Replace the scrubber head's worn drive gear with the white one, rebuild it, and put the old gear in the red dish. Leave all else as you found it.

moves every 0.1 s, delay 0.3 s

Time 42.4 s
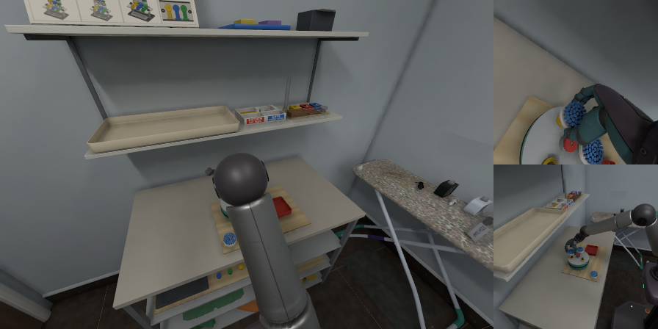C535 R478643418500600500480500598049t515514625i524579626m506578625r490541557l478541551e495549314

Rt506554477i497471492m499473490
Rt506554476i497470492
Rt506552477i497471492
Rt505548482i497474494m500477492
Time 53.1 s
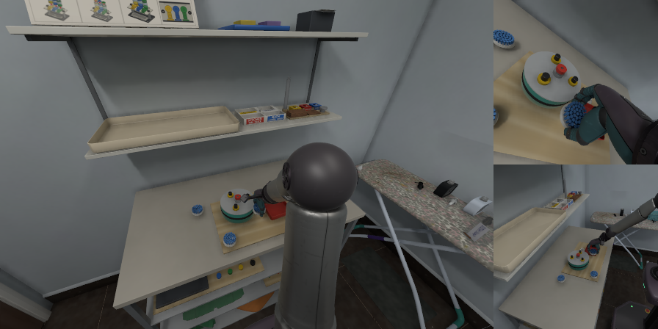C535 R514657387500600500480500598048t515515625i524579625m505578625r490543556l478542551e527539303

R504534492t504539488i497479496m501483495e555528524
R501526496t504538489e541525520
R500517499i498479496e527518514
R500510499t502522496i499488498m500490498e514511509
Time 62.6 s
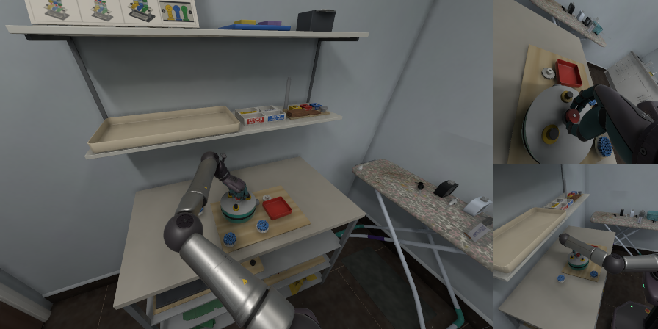C535 R488654409500600500598500479023t515528624i523566625m506566625r490540566l479539559e456602323

Ri498484495m500487495r500500497
Rt504531487r500500497l501501498
Rr500500497l500500498
Rl500500498
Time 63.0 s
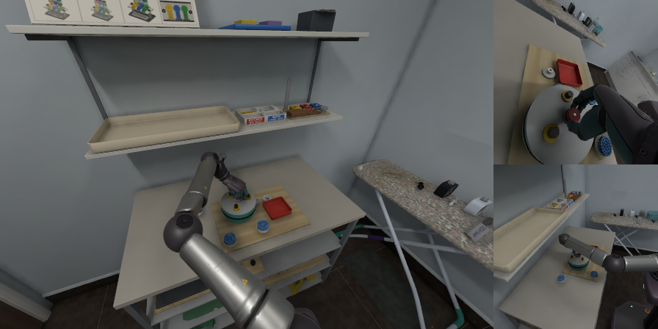C535 R487654409500600500598500480020t515530623i523566624m505564624r490540562l479539556e456602323

Rr500501497l500500498
R502499500500487500500
R502499500500463500500
R501499499500440500500m500488495r499501499l500501499
R501499499500426500500e480459443
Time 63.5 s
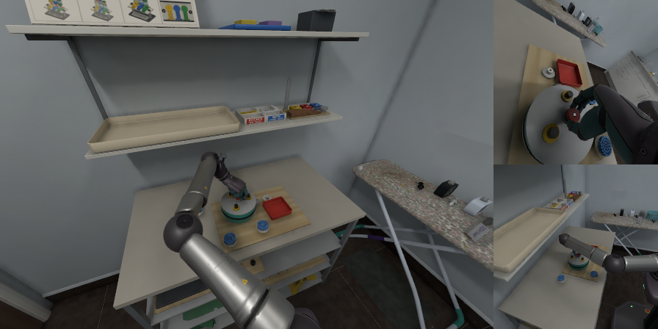C535 R488654409500600500598500482019t515530624i523565625m506564624r490541558l479540552e456602323

R501499499500423500500
R502499499501425499500r500501499l500501499
R502500499501429499500
R502500499502436499500
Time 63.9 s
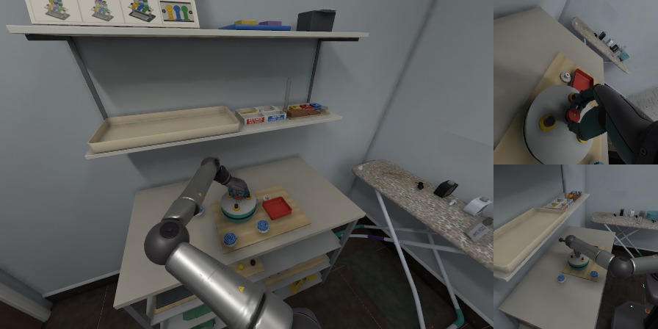C535 R488654409499600499591501541020t514530624i523565625m506564624r490542557l479541552e450590307

R502501499501442499500
R501501499501446500500e596432524
R501500499501449500500
R501500499501452500500
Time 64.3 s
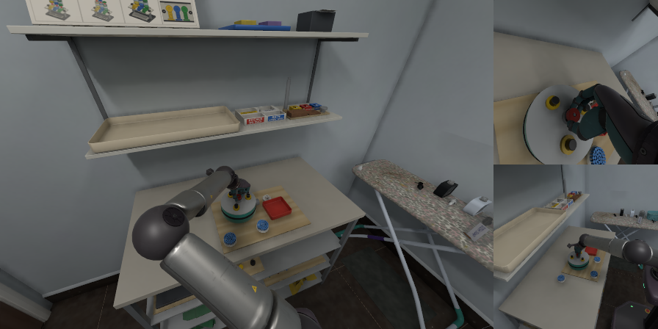C535 R488654409499600499537502593019t515530624i523565625m506564624r490542556l478541551e467563306

R500499499501453500500
R500499499501449501500
R500499500500442501500e573505532
R500499500500434502500
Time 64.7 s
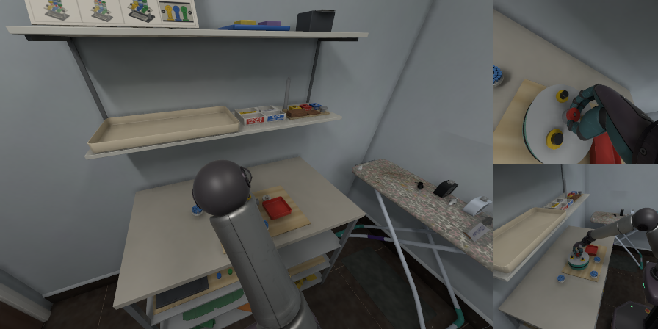C535 R488654409501600499482501598019t515531624i524566625m506564624r490542556l478541551e497548314

R500499500500427502500e545528543
R500499500500422502500
R500500500499420502500
R500500500499419502500
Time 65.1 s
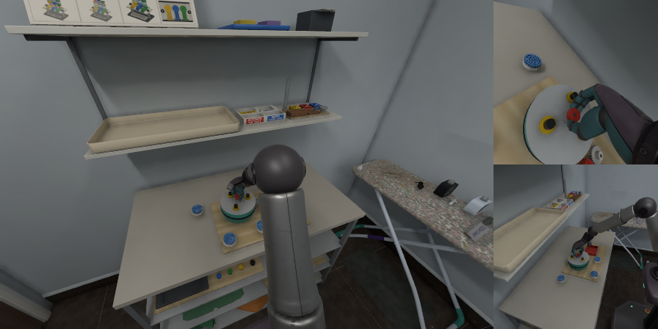C535 R487654409502600500426502568020t515530624i523565625m506564624r490542556l478541551e518551324

R500500499499419501500
R501500499499428501500t502520493i499491497m500493497
R501500498498450500500t500504500i500498500m500499500
R501500498498481500500t499498500i500501500m500502500e491521512
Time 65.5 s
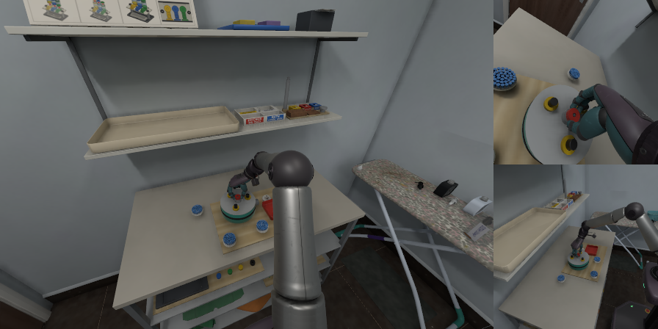C535 R487654409501600501401501486019t516530624i523565625m506563624r490542556l478541551e523567339

R501500498499520500500t498497500i500503500m500504500
R502500498499551500500t498493499i500507500m500508500r500499501l500499501
R502500498499571500500t499493500i500507501m500507501r500497503l501497503
R503499498499579500500t500494500i500503500r500499506l500499504e501443453
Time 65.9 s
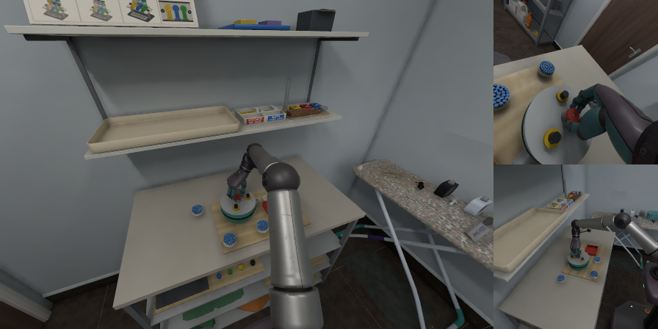C535 R487654409500600501420500440024t516527624i524566625m506565624r490542556l478541551e521576345

R502500498499581500500t500498500r500499505l500499503
R503500498500581500500l500501504
R503500498500580500500t500501500i500501500r500500502
R503500498500576500500r500500502l500501503
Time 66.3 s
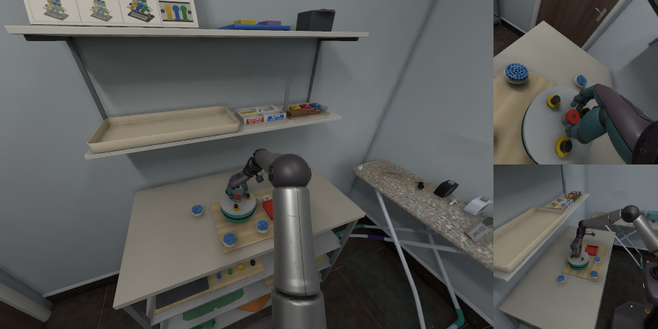C535 R487654409500600500400500509038t515520624i524572625m506572625r490540561l478539554e522558331

R502499499501566500500r500500502l500500502
R501499500501557500500r500500502
R501499500501550499500r500500502
R501499500501548499500l501499501e402524470
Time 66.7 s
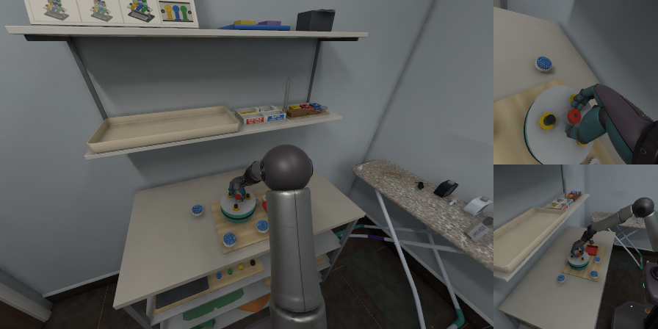C535 R487655409500600498442501582037t515520624i524573625m506572625r490540564l478540558e510548318

R500497501501548499500
R499495501501549499500
R499494502501552499500
R499494501501558498500
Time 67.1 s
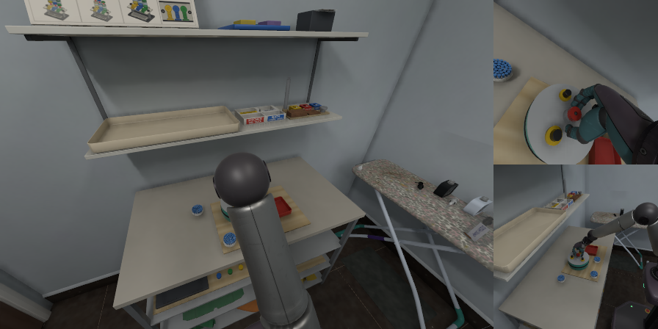C535 R488656408499600498496502600037t515520624i524573625m506572625r490540566l479539559e483553310

R498495502501565498500
R498496501501572498500
R498497501501577498500e479581533
R500499500500580498500
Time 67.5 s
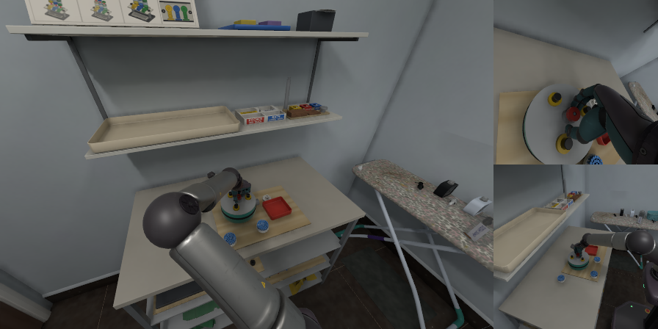C535 R488655409498600498552502585037t515520624i524573625m506572625r490540566l479539560e455576304

R501500499499575497500t500507500i500494500m500493500
R502500498499556497500t500511500i500489500m500489500
R502499497499527498500t500511500i500489500m500493500
R500499497499487499500t501506499i499499500m500498499r500500499l500500499e492501489
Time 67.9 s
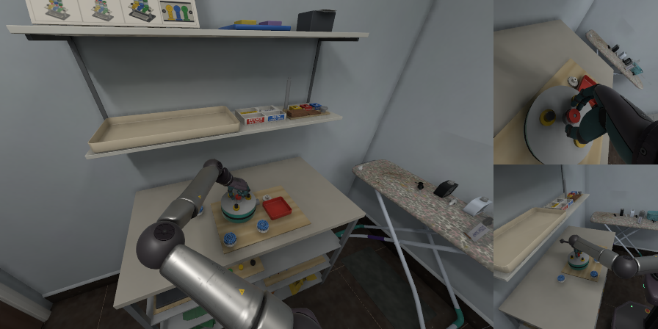C535 R488654410498600501598502518037t515521624i524573625m506572625r490540566l479539560e452598316

R500499498499454500500t502516494i499498498m499494496r500500497l500500497
R500499498500432500500t503526489i498491496m499488494
R501499498500424499500t501528488i498487495m499485493r500500497l501500497
R502498498501423499500t500525490r500500497l501501498e508434459
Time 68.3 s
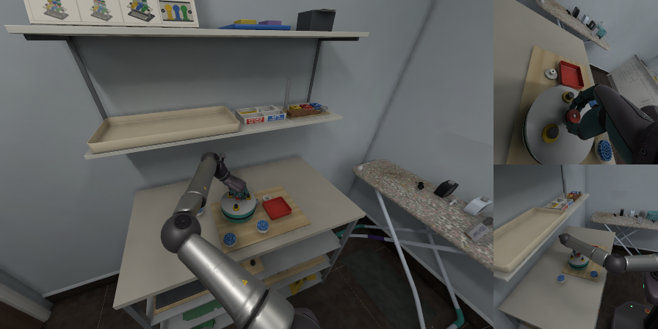C535 R488654409499600500600501494023t516528624i524566625m506567625r490540565l479539559e452599317

R503499498501426499500t499528488i498484495m500482493r500500497l501501498
R503499498501433499500r500500497l500500498
R503499498502439499500i499485496r500500497l500500498
R503500498502444499500
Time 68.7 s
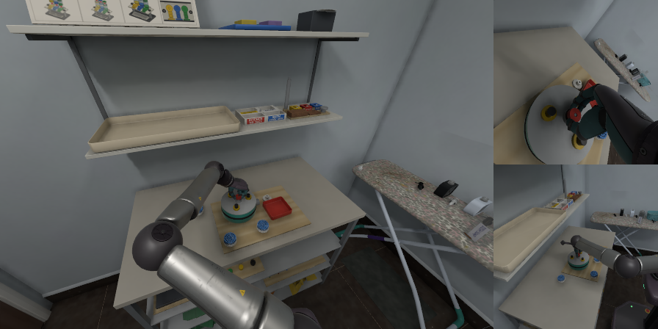C535 R488654409498600499573502568019t518531623i523565624m505566624r490540561l479540555e453580304

R502499498502448500500t498529488i498487496m500484494r500501498l500501498
R502499499501450500500
R502498499501452500500
R502498499501450500500t497529488i498486495r499501499l500501499e584487528
